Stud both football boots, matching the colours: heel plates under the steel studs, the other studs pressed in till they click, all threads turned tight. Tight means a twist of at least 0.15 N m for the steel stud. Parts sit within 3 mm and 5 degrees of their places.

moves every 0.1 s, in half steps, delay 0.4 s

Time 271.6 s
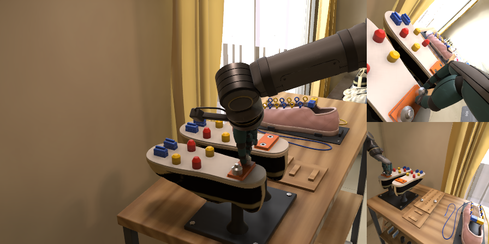C525 R525606436499600500546500589009t513524605i513552605m506538553e594542404

R502498501500350500500t500496500i500504500
R503500499500346500500t500497499
R501500498500346500500m500500501
R502500496500348500500t499500500m500499504
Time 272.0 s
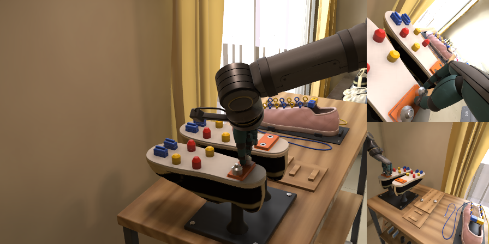C525 R525606436500600500530500595012t515521605i513555605m506538553e594542404

R501500498500358500500i500501500m500500505
R502498501499374502500m500500505
R501498503501390503500t499500500m499500505
R500496504501402503500e517494550
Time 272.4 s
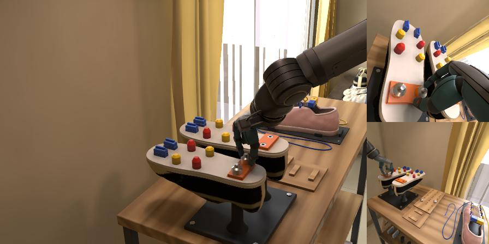C525 R525606435501600499450501587017t515519604i513558605m506538553e611529410

R497498505501406503500m500499503
R497496505501406503500e495504561
R497496505499402502500m500500501
R496496503499388502500
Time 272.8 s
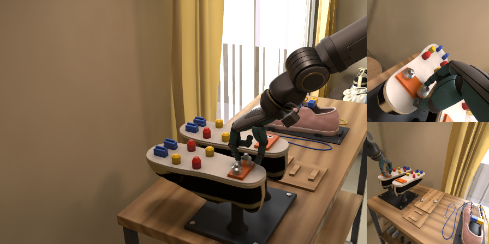C525 R526606435501600499407501536017t513519605i513560605m505537559e620525418

R497496501497370501500m500500501
R497496501497356501500
R499498502496348503500
R501498503497346501500
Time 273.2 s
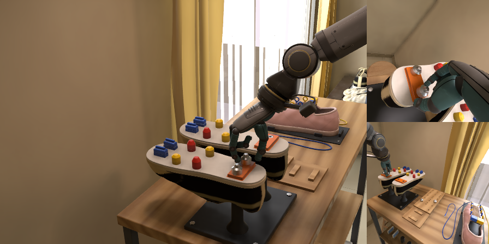C525 R526606435501600501401501486017t513519605i513560605m505536561e620525426

R501500503497346501500t500502500i500498500
R501500503500346500500t500505500i500495500
R503502504500350500500
R503502504501384498500t500505500i500495500
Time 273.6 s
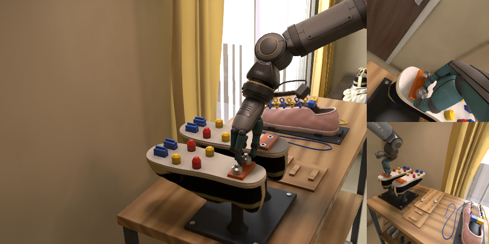C525 R525606435500600501438501422017t513519605i513560605m506536562e612531438

R503502504499430497500t499505500i500495500
Rt499500500i500497500
Rt500505498i501493498
Rt500512496i502487495m500500498
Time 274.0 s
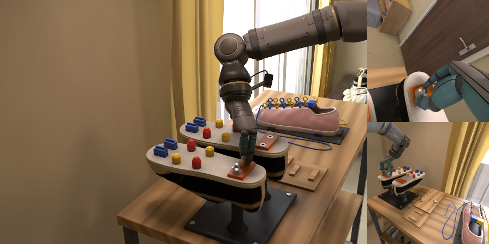C525 R525606435499600500516500401011t513523605i513556605m506536562e596546447

Rt501519493i503481492m500500497
R501498503500506500500i503482493
R501498503502518501500m500500497
R501498503502538501500m500500497
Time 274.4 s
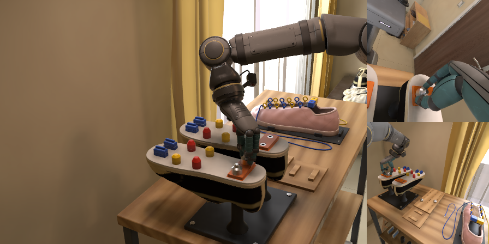C525 R525606435500600500536500407008t513524604i513554606m506536562e590553446

R502498501502564501500
R500498500499590502500
R500496500499616502500t502517494m500500497
R501498503499624502500
R501498503500606500500
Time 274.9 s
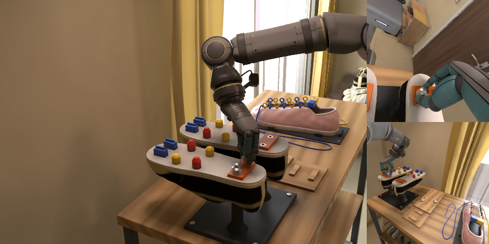C525 R525606435500600500529500404007t513525604i513553605m506537558e591551446

R500498504500582500500t502518494m500501498
R500498504500562500500
R500498504499554502500t502516495i503484494
R502498505499552502500t502517494i503482493
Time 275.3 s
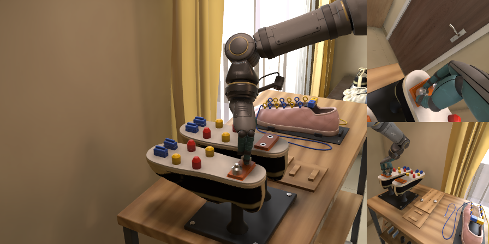C525 R525606435500600501476500403007t513525604i513553605m506537555e603540446

R500498504500562500500
R501498503500588500500m500500499
R501498503500612500500
R503498504502618501500
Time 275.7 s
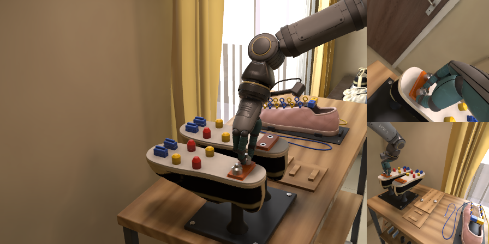C525 R525606435500600500439500421007t513525604i513553605m506538553e610533441

R502498505502612501500
R503498504500602500500e520486433
R503498504499596502500
R502498501499592502500e501498442
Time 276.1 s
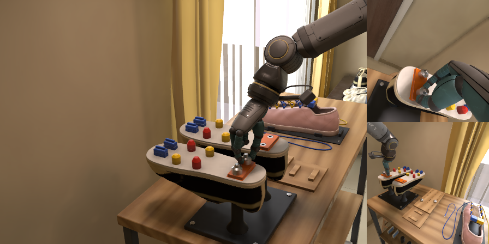C525 R525606435501600500412500453007t513526604i513553605m506538553e616528434

R503498504502594501500
R501498503503606499500e476510442
R502498505503622499500
R502496505504638500500
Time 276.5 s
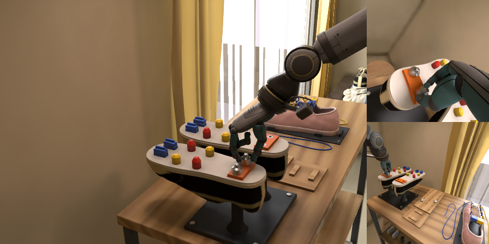C525 R525606435501600500401501510007t514526604i513554605m506538552e621525424

R502496505504648500500
R503496504505652498500
R503498504505652498500
R504498502503652499500
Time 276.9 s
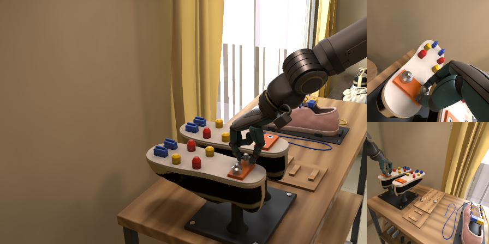C525 R525606435501600498420502560007t514526604i513554605m506538552e618526416

R504498502503648499500t500515495i503485495
R504498500501620498500t500507498i501494498
R503498499501576498500t500501500i500501500
R502498501500504500500t501500500i499502500
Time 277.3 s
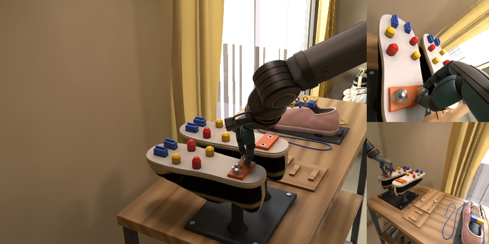C525 R525606435500600499488501599008t515525604i513553605m506537552e605533406

R502498501500434500500t500499500i499502500
R502498501500382500500t501499500i500502500
R502498501500356500500t500497500i500503500
R502498501501348498500
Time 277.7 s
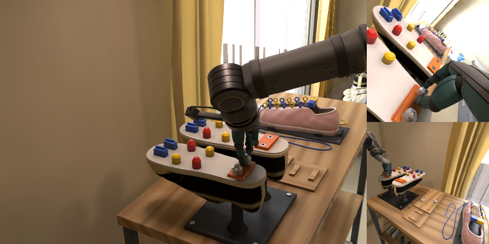C525 R525606435500600500554500584009t514523604i513553605m506537552e590546404

R503498499500346500500
R501500498500346500500m500500502
R502500496500350500500t499499500i500501500m500499505
R503500499500362500500m500499507
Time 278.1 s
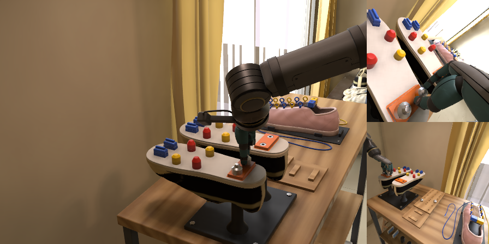C525 R525606436500600500513500599013t515521604i513556605m506537552e600537404

R502498501499380502500t498499500i500502500m500499506
R500496504499396502500m499500505e525490552
R497496505501404503500t499500500
R499496506501406503500e501502557
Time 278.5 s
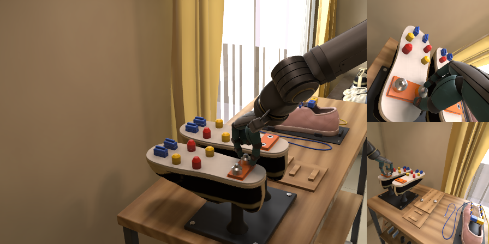C525 R525606435501600500436501576015t515520604i513558605m506537554e615527413

R498498504501404503500
R498496504499398502500m500500501
R497496501499382502500
R497496501497364501500e448538585
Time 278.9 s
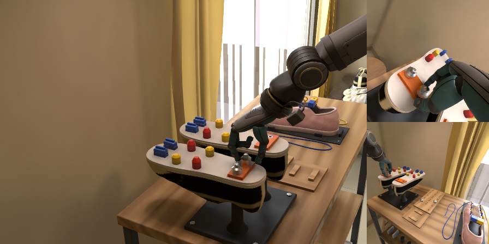C525 R526607435501600500403501525016t513519604i513560605m505536561e621525421

R497496501497352501500
R498498504497346501500
R500498504497346501500
R500500504497346501500t500504500i500497500
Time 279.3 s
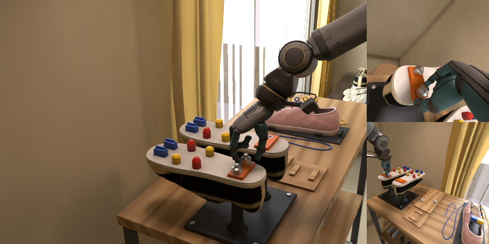C525 R526606435501600501404501472016t513519604i513560605m505536562e619526429

R501502503498346499500t500505500i500496500
R503502504500360500500
R503502504501402498500t500504500i500496500
Rt500504500i500496500
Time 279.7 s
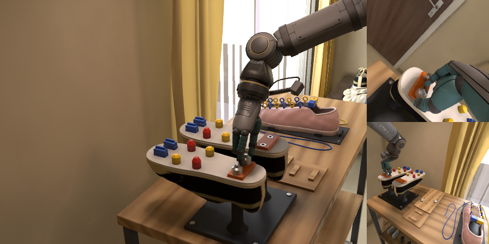C525 R525606435500600501454501411016t513519604i513560605m505536562e607535443

Ri500496500
Rt500503499
Rt500510497i501490497m500500498
Rt501517494i503484494m500500497
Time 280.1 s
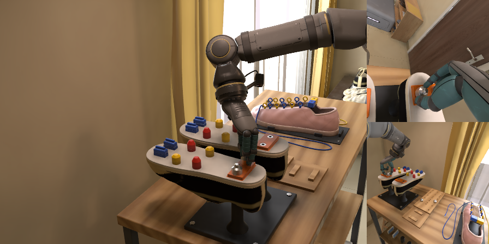C525 R525606435499600500528500404010t513524604i513557605m505536562e592551446

R502500501500510500500t501518494i503483494
R502498501500526500500t501519494i503482494m500500497
R502498501500550500500
R502498501500574500500m500500497
R500498500499600502500t502515495i502486495
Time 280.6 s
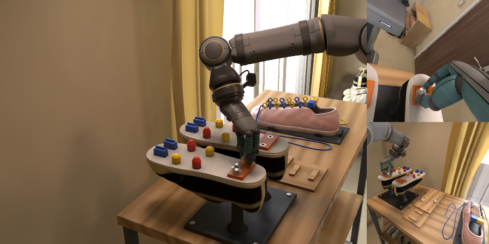C525 R525606435500600500536500407007t513525604i513554605m505536560e589553446

R500498500499624502500t502509497i501492497m500500497
R500498500499640502500t502508498i501493498
R502498501500648500500m500500498
R501500503500652500500t502511497i501492498m500501498
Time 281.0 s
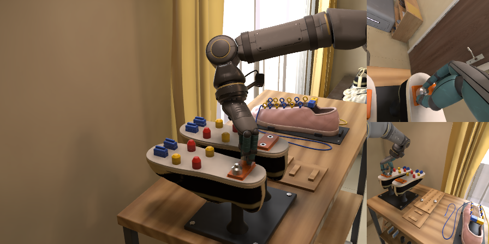C525 R525606435500600501516500401006t512526604i513554605m505536557e594549447

R503500504500652500500t502513496i501490497
R503500504499640502500t502514495i501488496
R503500504499624502500t503516495i502485495m500501499
R501500503501610503500t503516495i502483494e529480429
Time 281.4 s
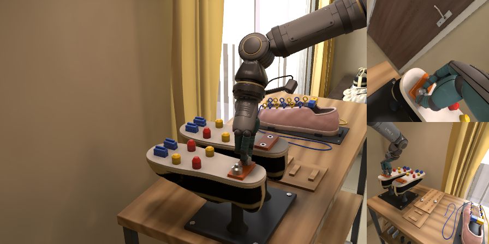C525 R525606435500600500449500414008t513525605i514554605m505536554e608535443

R501498503502600501500t503517494i503481493
R501498503502594501500t502516494e505494439
R501498503499592502500
R501500503500598500500e484504444
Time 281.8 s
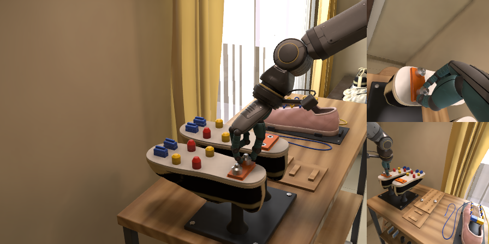C525 R525606435501600500403501474007t513527604i513555605m505537553e619526430

R500498504502612501500
R500498504504628500500
R500498504505642498500
R500498504505650498500
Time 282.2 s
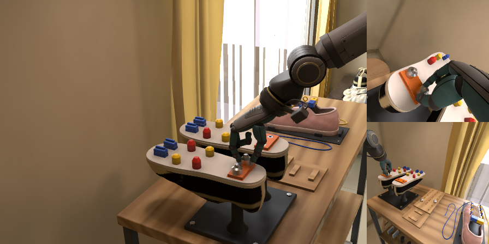C525 R525606435501600499404501527006t514528604i514555605m505538552e621525421

R502498505505652498500
R502498505504652500500
R503498504503652499500
R504498502501640498500t501512497i501489497
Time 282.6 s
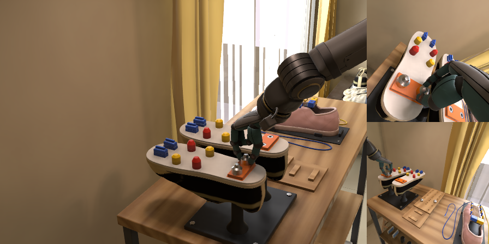C525 R525606435500600498439502579007t514527604i514555605m505538552e615527412

R504498502501604498500t500503499i500498499
R504498502501550498500t500501500i500501500
R504498502500474500500t500500499i500502500
R502498501500412500500t500499500i500503500
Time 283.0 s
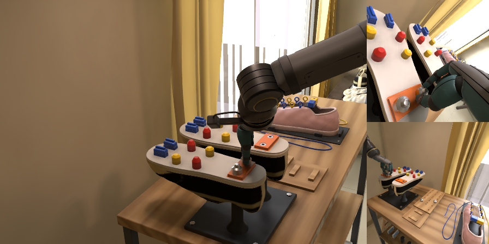C525 R525606435499600500516500599008t514525604i514553605m505538552e599538404

R502498501500370500500t500499499i500503500
R502500501501352498500t500499500
R503500499501346498500i500501500
R501500498500344500500
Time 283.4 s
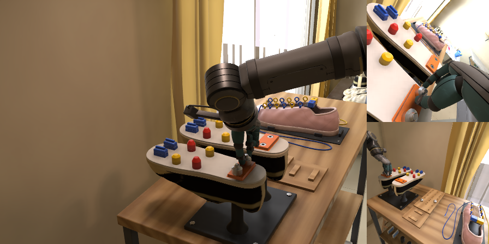C525 R525606435500600500553500585011t514523605i514555605m505538552e591546404

R501500498500348500500
R501500498500354500500t500499500m500499502
R500498500499370502500t499498500i499501500m500500505
R501498503499386502500m500500505
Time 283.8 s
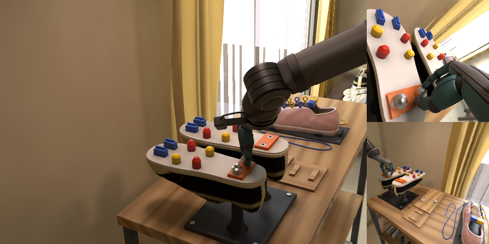C525 R525606436500600500484500599014t514521604i514557605m505538552e606533406

R500496504501400503500i499501500m500500505e520494552
R500496504501404503500m500499503
R500496504501406503500e500504559
R498496504499404502500
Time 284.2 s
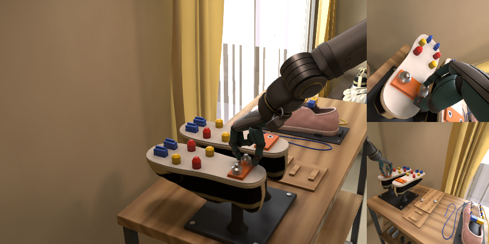C525 R526607435501600500418501558015t514520604i514558605m505537554e618525416

R496496503499392502500
R496496503499374502500i500499500
R497496501498358504500
R499498502496348503500m500500501
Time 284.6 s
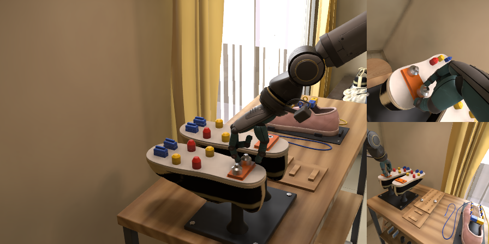C525 R526607435501600500400501508016t513519604i513559605m505537559e621525423

R499498502497346501500m500500502
R500500504498346499500t499500500i499501500m500500503
R502500505500346500500t499505500i499496500
R503502504500346500500
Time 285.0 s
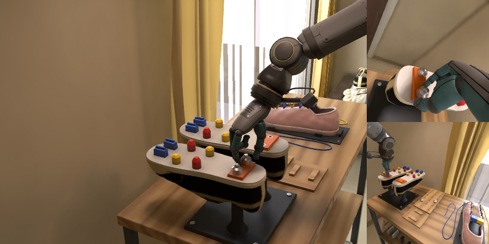C525 R525606435501600501414501448016t513519604i513559605m505537559e615528434

R503502504500376500500
R503502504499422497500t500504500i500495500
R504500502501464498500t500499500i500495500
Rt500501500i500498500
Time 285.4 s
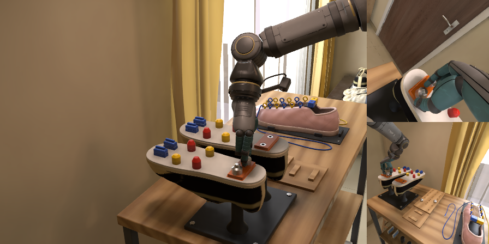C525 R525606435500600500481500402015t513520604i513559605m505536562e601541445

Rt501508498i502492498m500500499
Rt502516495i503486495m500500497
R499498502500504500500t502524491i504478491
R499498502500516500500t504535482i506467481m500500497
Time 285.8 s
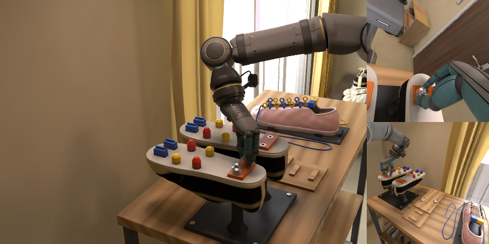C525 R525606435500600500535500406009t513524605i512555606m505536562e590553446

R502498501500534500500t505538478i506464476m500500497
R502498501500560500500t506539477i506462475
R500498500500584500500m500500497
R500498500500610500500
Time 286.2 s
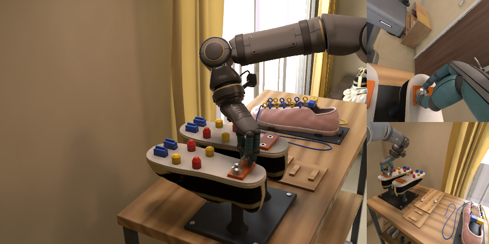C525 R525606435500600500536500407007t513525604i514553605m505537560e590553445

R500498500499630502500m500500498
R499498502499644502500m500500498
R499498502499642502500
R500498504500618500500
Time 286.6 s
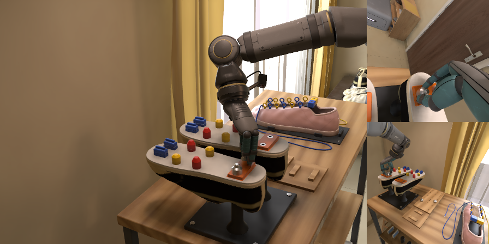C525 R525606435500600500511500401005t512526604i514553605m505537557e595547446

R500498504500590500500t507539476m500501498
R500498504500568500500
R500498504500558500500
R500498504500554500500
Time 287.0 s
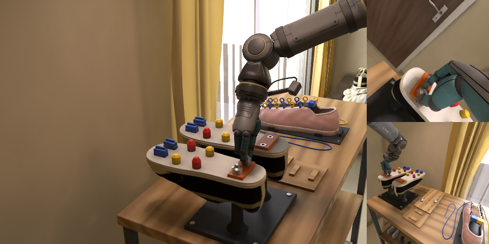C525 R525606435500600500443500418005t512526604i514553605m505537554e609533441

R500498504500552500500
R500498504502552501500
R500498504502552501500
R500498504502552501500
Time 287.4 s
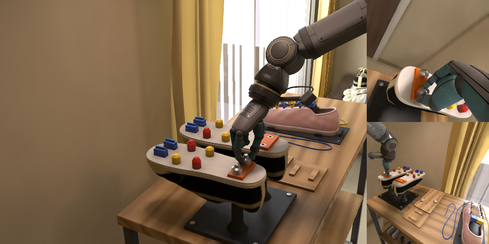C525 R525607435500600500413500451006t512527604i514553605m505538553e616528434

R500498504500552500500
R501498507500552500500
R501496507500550500500
R501496507502540501500t509538477i508462475
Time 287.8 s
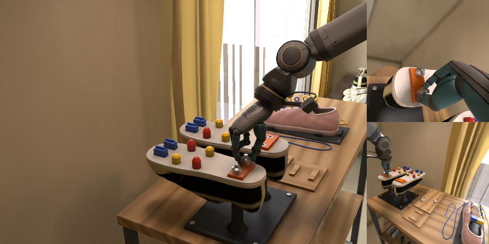C525 R525607435500600500402500478006t512527604i514553605m505538552e619526429

R501496507502530501500
R501498507502522501500
R501498503500500500500
hold
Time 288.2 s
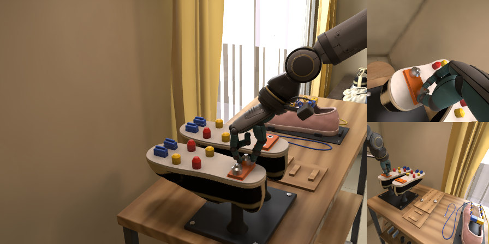C525 R525607435500600499400500506006t512527604i514553605m505538552e621525425

hold
hold
hold
R503498504500514500500
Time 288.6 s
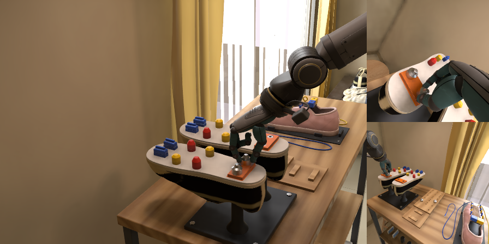C525 R525607435499600500402499520006t512527604i514553605m505538552e621525423

R503498504500528500500
R501498503500530500500
hold
R502498505
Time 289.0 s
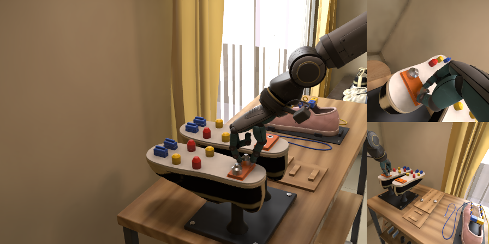C525 R525607435499600499401499516006t512527604i513553605m505538552e621525423

hold
hold
R502498505500516500500
R503498504500526500500t511538477
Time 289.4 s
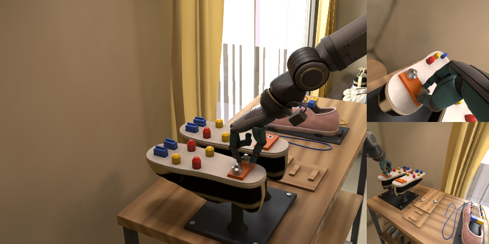C525 R525607434499600499404499528005t511527604i514553605m505538552e621525422

R502498505501526498500
R502498505501518498500
hold
R503498506
